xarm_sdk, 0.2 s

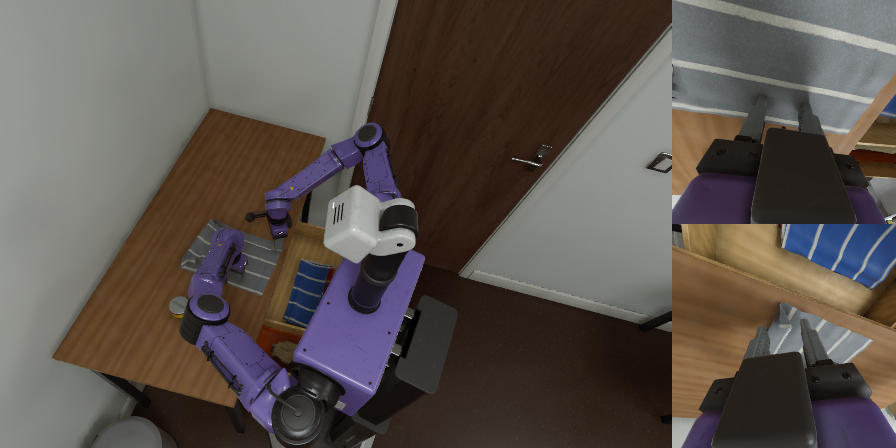R 404 -281 169, -1 5 -100, -68 73 4, 46. L 473 -111 132, 0 0 -100, -99 -14 0, 46. Base. Camera 60 375 1365, 13 -56 -82, -90 -41 14
right.set_servo_cartesian([404.3, -280.5, 169.3, 177.5, 1.3, -137.4])
right.set_gripper_position(416)
left.set_servo_cartesian([472.7, -111.3, 132.5, 180.0, 0.0, -82.1])
left.set_gripper_position(419)
base.move(0.0, 0.0, 0.0)

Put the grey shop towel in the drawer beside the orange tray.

right.set_servo_cartesian([404.7, -279.2, 167.2, 179.9, 0.0, -130.9])
left.set_servo_cartesian([472.8, -111.3, 131.1, 179.9, -0.1, -82.0])
base.move(-0.1, 0.0, 0.0)
